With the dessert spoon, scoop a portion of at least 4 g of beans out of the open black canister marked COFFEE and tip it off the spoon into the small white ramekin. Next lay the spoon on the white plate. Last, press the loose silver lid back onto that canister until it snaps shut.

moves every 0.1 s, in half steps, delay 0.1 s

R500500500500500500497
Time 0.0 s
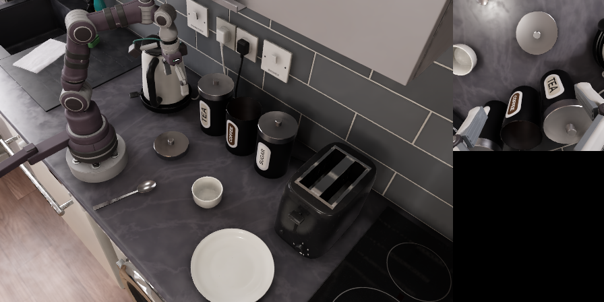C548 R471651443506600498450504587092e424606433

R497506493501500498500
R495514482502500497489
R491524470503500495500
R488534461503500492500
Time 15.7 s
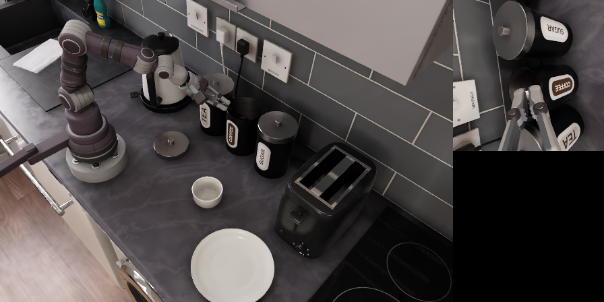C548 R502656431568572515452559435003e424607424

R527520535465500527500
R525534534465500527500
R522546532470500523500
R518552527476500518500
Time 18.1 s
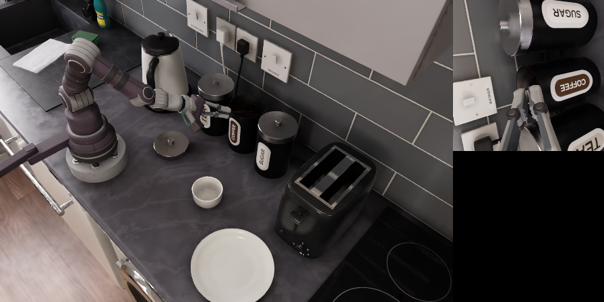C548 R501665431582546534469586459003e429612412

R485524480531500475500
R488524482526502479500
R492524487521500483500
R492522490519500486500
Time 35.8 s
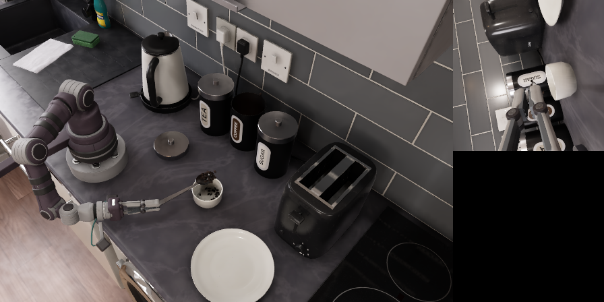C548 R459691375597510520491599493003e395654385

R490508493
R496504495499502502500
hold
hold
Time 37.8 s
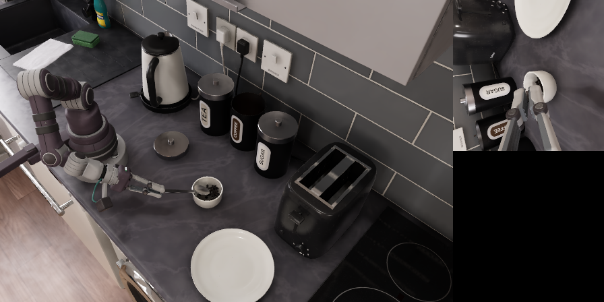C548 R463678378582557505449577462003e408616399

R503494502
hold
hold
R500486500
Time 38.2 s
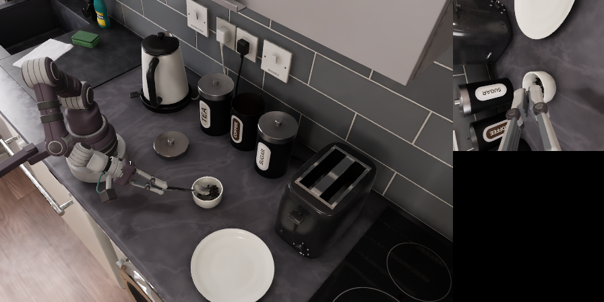C548 R464676379580561503446573459003e410613402

R502470501
R509440508502498501500
R517418518502494501500
R528402533503490499500
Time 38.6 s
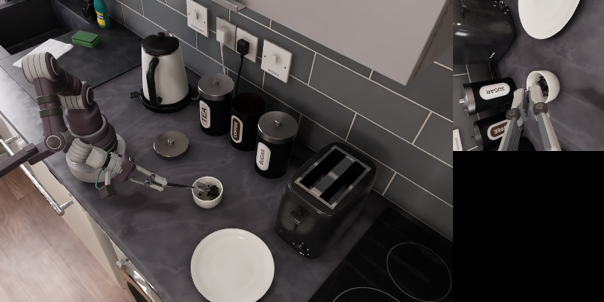C548 R465671379579561503445573459003e410611405

R541398547502486497500
R547398556505484496500
R553400562505482496500
R557412569505482496500
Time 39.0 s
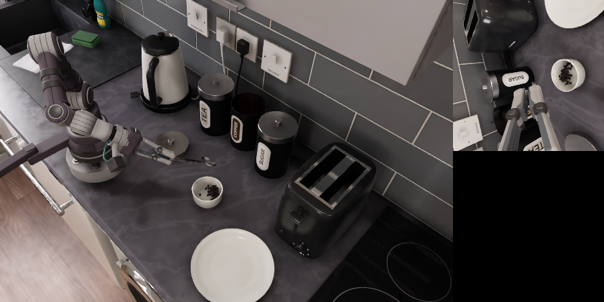C548 R471654386579561509449574456003e411607414

R565430579503482495500
R570456590504482493500
R575478596504484493500
R578494603504484493500
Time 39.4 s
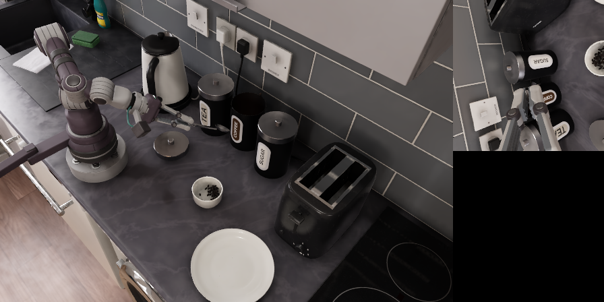C548 R482641399579559519455576453003e413605420

R578504606504486493500
R578508606503486495500
R578508606503488495500
R579506608501490498500
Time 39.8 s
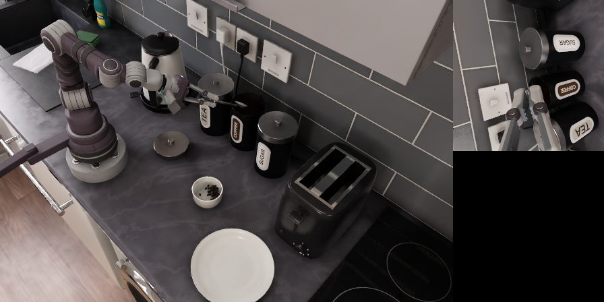C548 R495641417578556527461578451003e417605421

R576504609
R565514594497496501500
R549524571497498501500
R526534537
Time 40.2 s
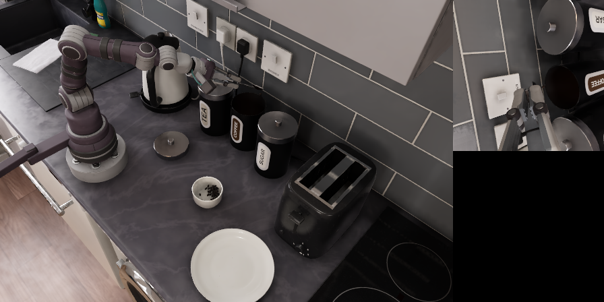C548 R509642436577555531464578449003e425608420

R506538506
R490528486
R482514473
R480504469
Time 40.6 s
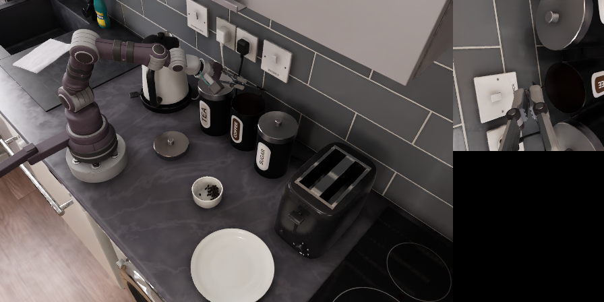C548 R511647439577556531464578448003e429609419

R476502467
R474502471
R470502473
R470504477
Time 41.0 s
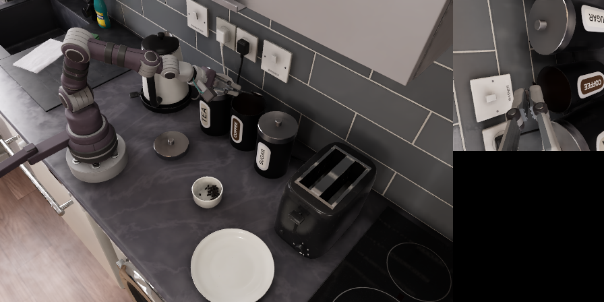C548 R507648434577556531464578448003e425608419

R471504483
hold
R491502496
hold
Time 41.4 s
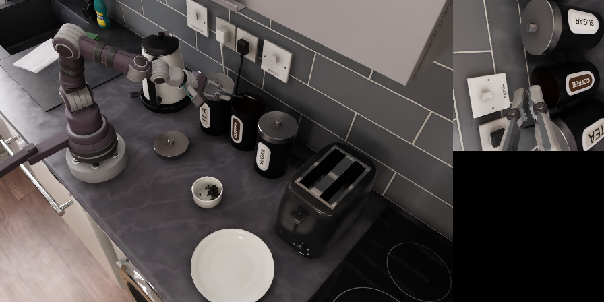C548 R502648431577556531464578448003e421607420

hold
hold
R501508503498500503500
R502518508494500506500
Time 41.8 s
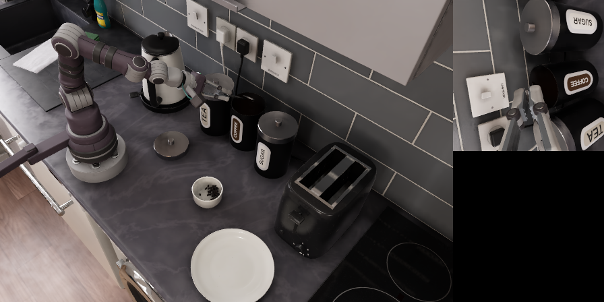C548 R502649431577556531464578448003e421606420

R503530517485500512500
R507538526474500517500
R511532534467500521500
R515520539464500524500
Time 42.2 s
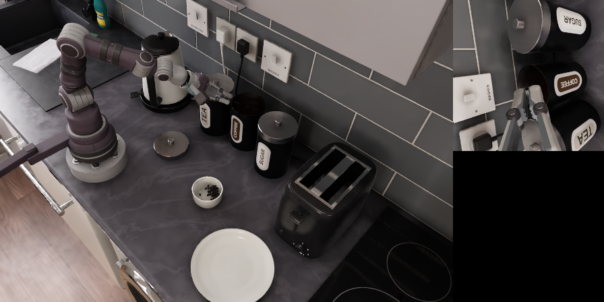C548 R503654434572565524458569440003e423607421

R518510541463500526500
R520510542462502528500
R520518542462502528500
R517530543463500526500
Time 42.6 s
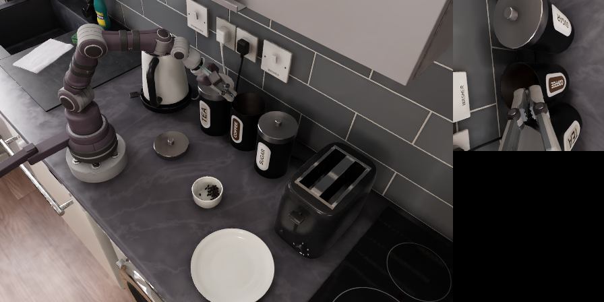C548 R506657441561579507449546427003e431609425

R514544541467500524500
R512552537472500520500
R509550526
R509542516496500502500
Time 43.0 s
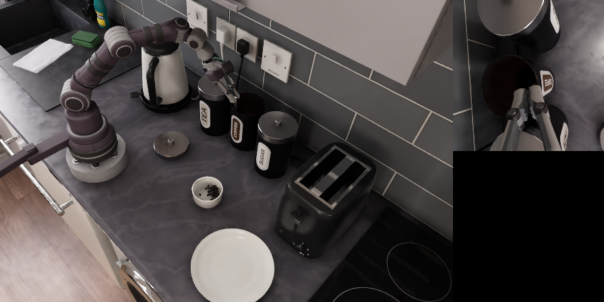C548 R509664447549587491444523420003e442617436

R509528508508500496500
R510518507514500490500
R510512507518500488500
R510508507519500486500
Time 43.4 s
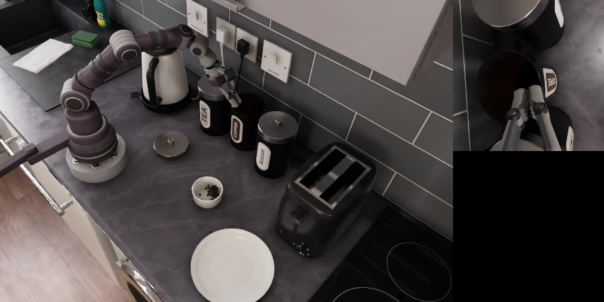C548 R510670449551586494445527421003e444619437

R511502502520500485500
R511496495522498486500
R509492489523498484500
R506488484523500484500
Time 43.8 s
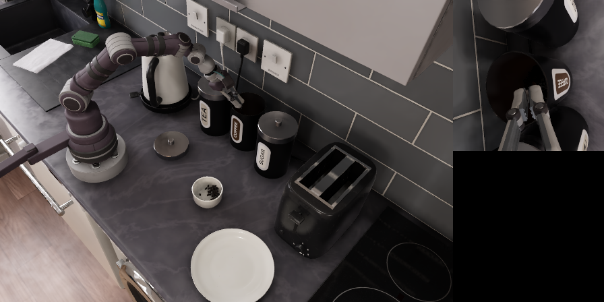C548 R512670449558581504448541425003e444618431

R501482481525500481500
R493478474529500478500
R486474467534500477500
R478476461537500474500
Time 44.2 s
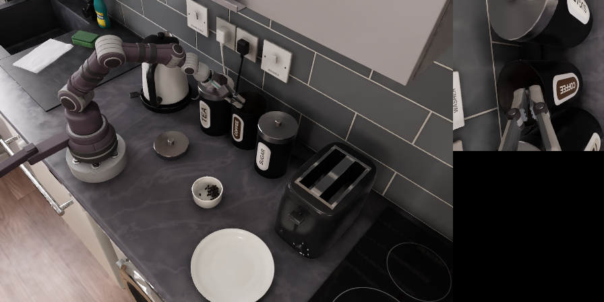C548 R512667445567572516454558433003e440615424

R475484459539500473500
R472492459539500473500
R474502463539500473500
R475510466541500472500
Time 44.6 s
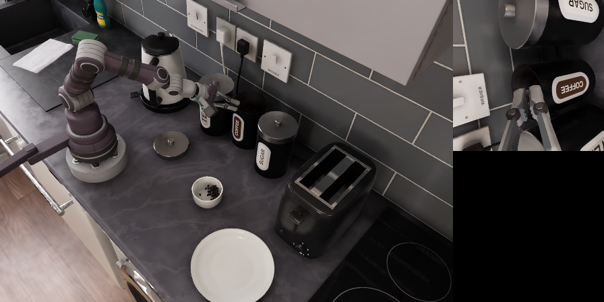C548 R507664438577555532464578449003e432612415

R478518471541500472500
R482522473538500472500
R486524478533500476500
R490524483528502480500
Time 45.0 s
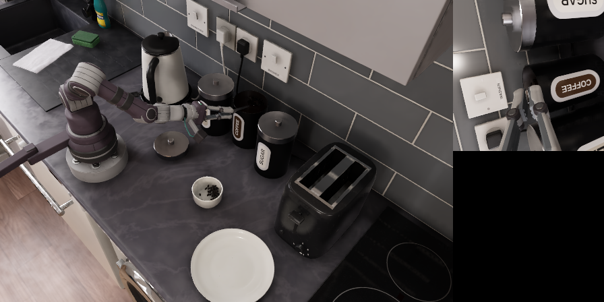C548 R503668433584533542479593470003e431618404

R492524487523502484500
R492524490519500486500
R492522487519500486500
R492520487519500486500
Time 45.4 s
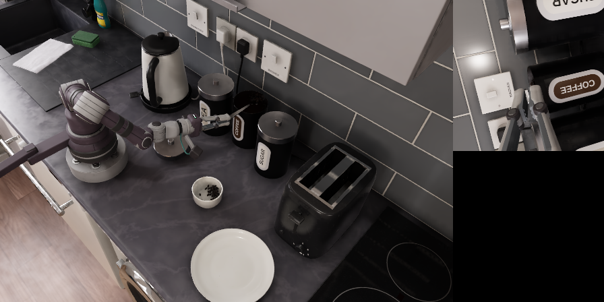C548 R502672431587518545488598483003e433630395

R492520487518500488500
R492518487518500488500
R492518487518500488500
R490518486518500488500
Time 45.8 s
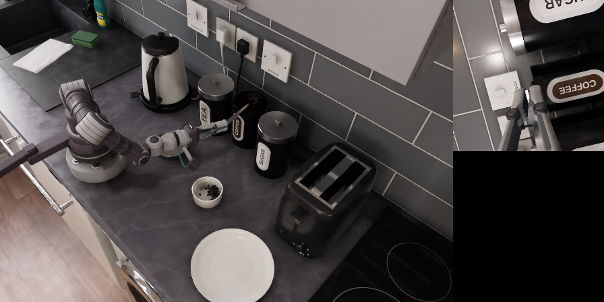C548 R500675428588505547497600495003e433640390

R490516486517500490500
R489512488514500490500
R491510489511500491500
R492508490510500492500
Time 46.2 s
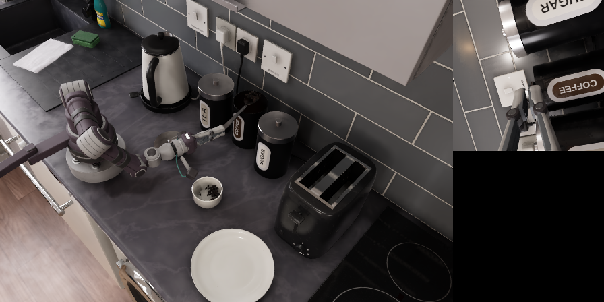C548 R499678426588495547503600504003e431649388

R496504492
R498502496504500498500
hold
hold
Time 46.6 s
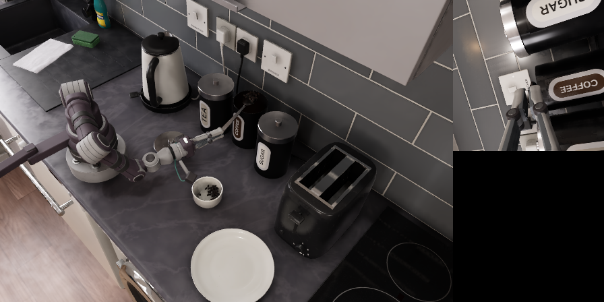C548 R498679425588491546506599508003e430653387

hold
hold
R498496499
R495492497
R488488492500502500500
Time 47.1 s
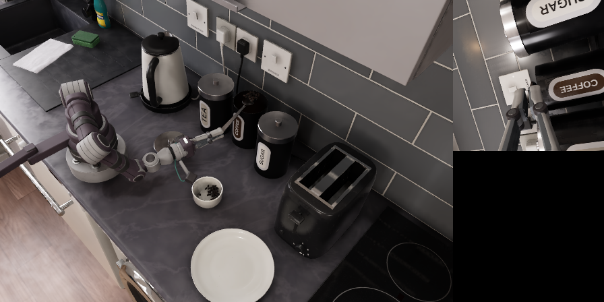C548 R498678425588491546506599508003e430653387

R483486486500504500500
R478488476
R475494466500504500500
R470498456500504500500
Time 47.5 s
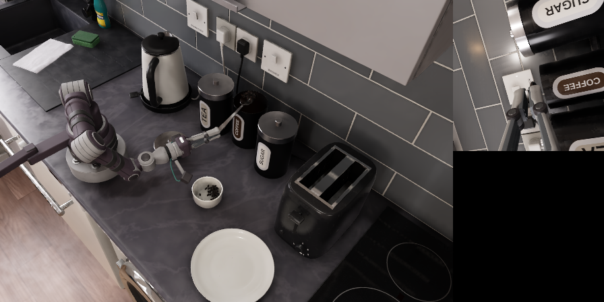C548 R496677423589491545506599508003e427650386

R466500451500506500500
R461500443499506502500
R459502439500508500500
R457506438500508500500e446500490
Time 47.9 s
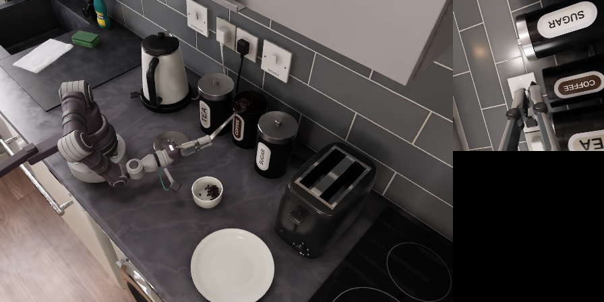C548 R489676414590492542506600508003e421648384

R457510438500508500500e442506493
R456514439499508502500
R455520441499510502500
R455526446499512502500e451520501
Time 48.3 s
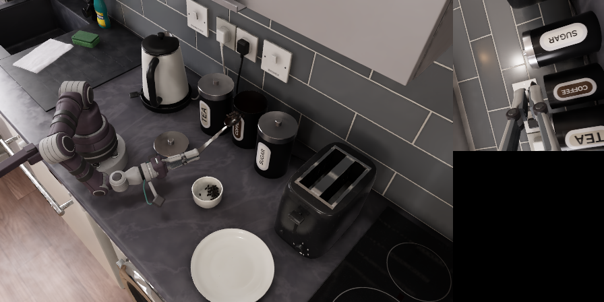C548 R481678403592492538506600507003e412649383

R455530448499512502500e450526503
R457534449499512502500
R456536451499512502500
R456536451499514502500
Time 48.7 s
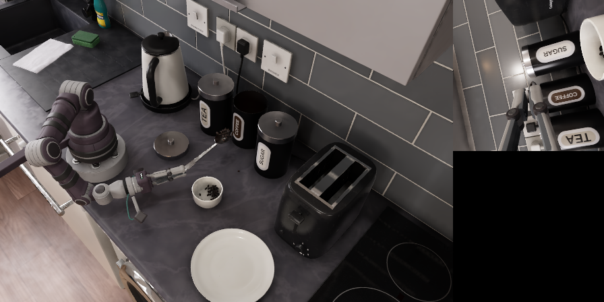C548 R473683393595493532505600506003e403653383

R457536452499514502500
R457536452499514502500
R459536453497512501500
R462532456496510502500
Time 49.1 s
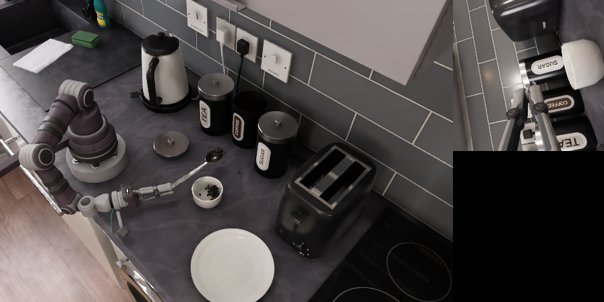C548 R466689385597495524504600505003e398659385

R467528459494508506500
R473522465492508512500
R478514468491506513500
R485510476491504513500
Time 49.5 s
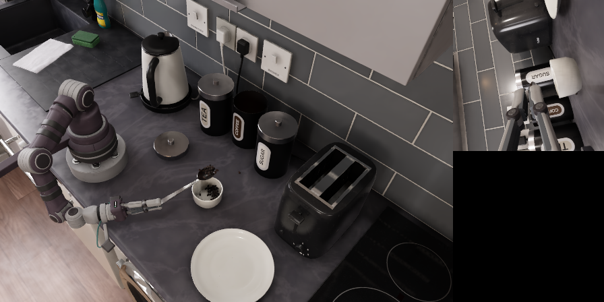C548 R459694377598498519502600501003e394663387

R489506481493502510500
R493504488494500508500
R496502492
hold
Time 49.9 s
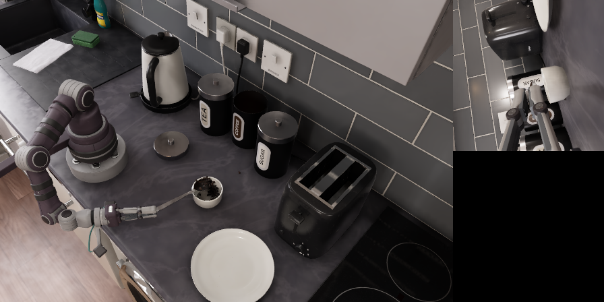C548 R457696373598506517494600496003e394661387

hold
hold
hold
hold
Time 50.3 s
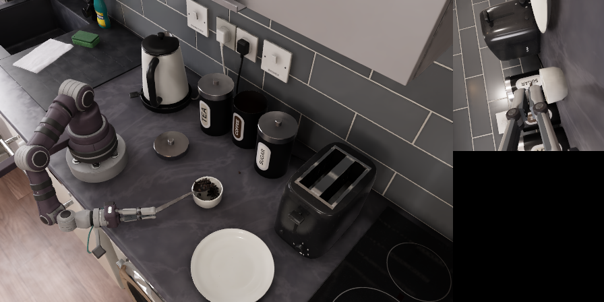C548 R457696373598507517493600496003e394661386

R500496500496500502500
R499492502493500507500
R501484503487500515500
R502478504483502522500
